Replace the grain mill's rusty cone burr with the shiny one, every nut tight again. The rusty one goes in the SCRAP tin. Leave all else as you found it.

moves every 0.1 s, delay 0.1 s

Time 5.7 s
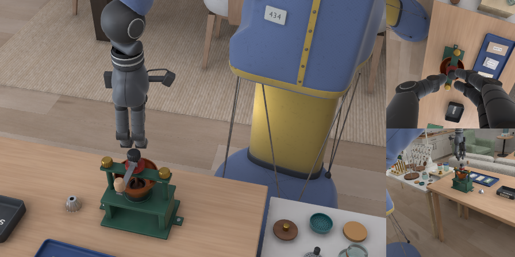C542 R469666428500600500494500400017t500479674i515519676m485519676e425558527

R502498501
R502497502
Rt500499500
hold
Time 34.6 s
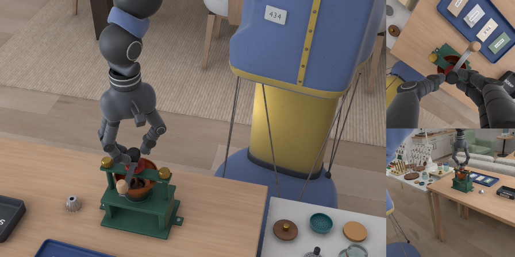C542 R467677426500600500405500468026t500476677i515524678m485524678e435549526

R502499499501546500500t500497500
R502498499500549501500
R501499499500549501500e490513496
R501498499500550500500
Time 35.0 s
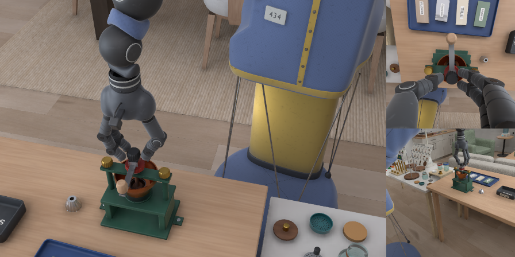C542 R467677426500600500406500534030t500473677i515525678m485526678e430555525

R501499500500550500500
R501499500500550500500e491513497
R501499499500550500500
R501498500500550501500
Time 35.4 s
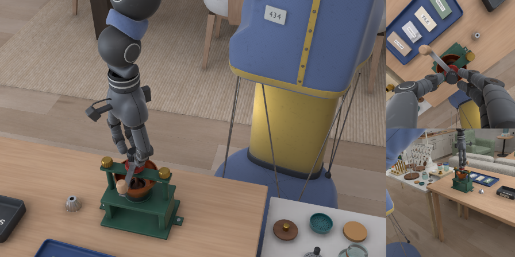C542 R466677426500600500455500589030t500473677i515526678m485526678e426560524

R500498501501550501500e493512497
R500499500500550500500
R500499500500549500500e492512498
R500499501500548500500
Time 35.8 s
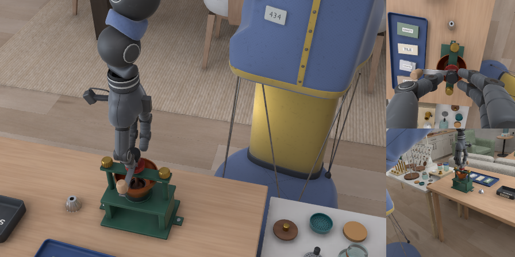C542 R466677425500600500528500596030t500473677i515526678m485526678e422565523

R501499501500548500500
R501499502501547500500e494511498
R500498502501548500500
R501498502500548500500e494510498
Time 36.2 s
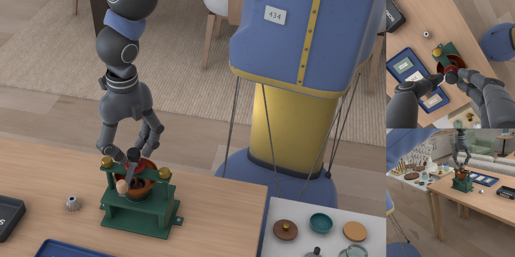C542 R465677426500600500589500546030t500473677i515526678m485526678e419570523

R501499501500548501500
R501498501500548500500
R502499502500548500500e495510499
R502499502500547500500
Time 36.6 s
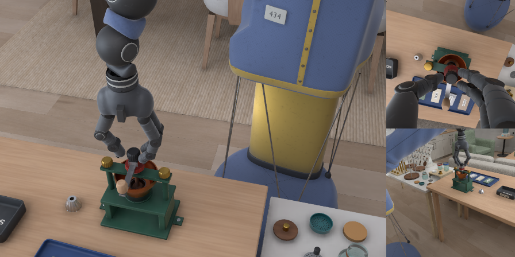C542 R465677426500600500599500484030t500473677i515526678m485526678e417574522

R502498502500547500500
R501499501501547500500e501499500
R502499501501546500500e505491500
R503498501500545500500
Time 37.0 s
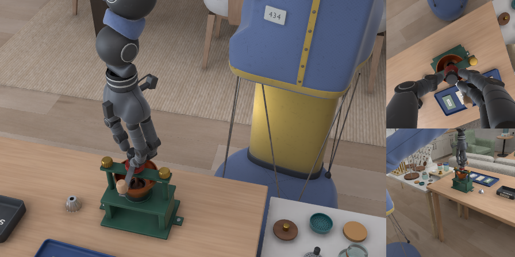C542 R465677427500600500558500419030t500473677i515526678m485526678e417574522

R503498502500546500500e496507499
R501500502500547500500t500503500i500497500m500498500
R502498500500541500500t500506500i500494500m500495500e501499500
R503499500500533500500
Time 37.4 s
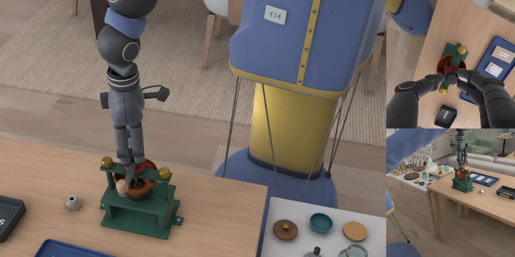C542 R466678427500600500495500400026t500475677i515523679m485524678e416575522

R503498500500520501500t500505500i500495500m500495500
R501499501t500503499i500498499m500499500
R501498501500493500500t500506497i500496498m500495498
R501498501500481500500t500510496i500493497m500493497
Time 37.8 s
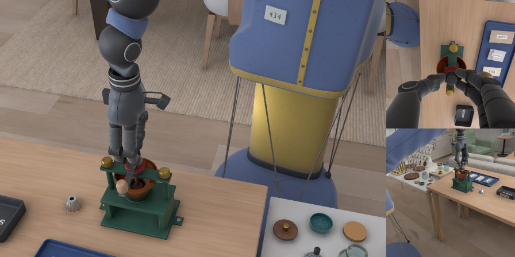C542 R466677427500600500482500402021t500478677i515521678m485522678e416575522

R500498500500468500500t500508497i500494498m500494498e502496501
R500498500500458500500t500508497i500493498m500494498
R500498500500454500500t500510497i500493498m500493498e503492502
R500498500500452500500t500511496i500492497
